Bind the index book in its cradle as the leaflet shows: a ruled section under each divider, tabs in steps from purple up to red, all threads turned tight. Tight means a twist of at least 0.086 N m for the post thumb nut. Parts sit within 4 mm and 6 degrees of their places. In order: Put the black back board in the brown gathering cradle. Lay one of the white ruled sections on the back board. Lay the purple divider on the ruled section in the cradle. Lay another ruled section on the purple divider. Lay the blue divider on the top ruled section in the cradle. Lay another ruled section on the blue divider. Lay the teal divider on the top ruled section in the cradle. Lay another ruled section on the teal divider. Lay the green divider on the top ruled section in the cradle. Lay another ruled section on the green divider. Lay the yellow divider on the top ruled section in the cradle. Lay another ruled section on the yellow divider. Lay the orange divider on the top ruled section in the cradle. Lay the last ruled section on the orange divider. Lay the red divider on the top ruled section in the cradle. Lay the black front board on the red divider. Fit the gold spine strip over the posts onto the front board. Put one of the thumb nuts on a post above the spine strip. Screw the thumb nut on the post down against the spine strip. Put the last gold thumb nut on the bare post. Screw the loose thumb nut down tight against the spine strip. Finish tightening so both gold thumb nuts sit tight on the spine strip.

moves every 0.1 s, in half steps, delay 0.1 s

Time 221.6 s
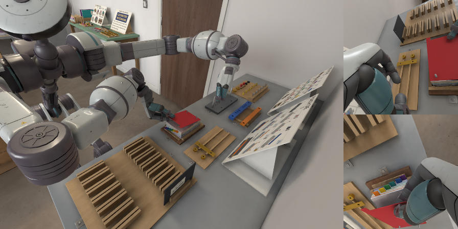C538 R505624409596521479482597514000t521548653i525566655m509556578e430580314 L562604421500600500530500595012t524465633i526419635m508446593e503572527

R500500497501502504500t500499500
R500498497503502510500i500500499
R503496498504500519500t501497500i500502500e501488502
R504496495506500525500t501493500i499508500m500499504
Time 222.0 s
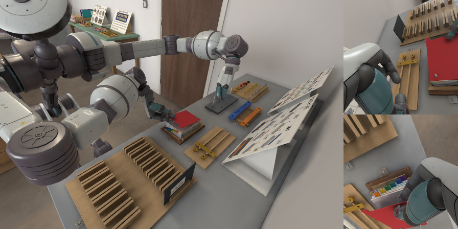C538 R506624408594526479477596515000t521547653i525567654m509556578e430580314 L562604421500600500530500595012t524465633i526419635m508446593e503572527

R500494493506500525500t500492500i498510500m500499509
R497498490506500523500t500496500i499506500m500499506
R494496485504500517500m500497506
R488496479505500514500m500498505
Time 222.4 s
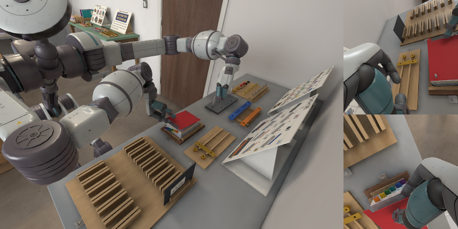C538 R505624406588544481459589519004t521540653i524576655m509554586e429578313 L562604421500600500530500595012t524465633i526419635m508446593e503572527

R482488478506502513500
R477480482512504514500
R477466485520506515500m500501502
R475458486527508518500
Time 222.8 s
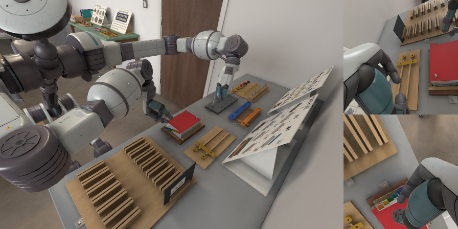C538 R500619402582555483451582529003t522540653i524576655m509552590e425579308 L562604421500600500530500595012t524465633i526419635m508446593e503573527

R478456479528508519500e472506468
R482458468528508519500m499501502
R493466449529508521500
R503474424531508520500
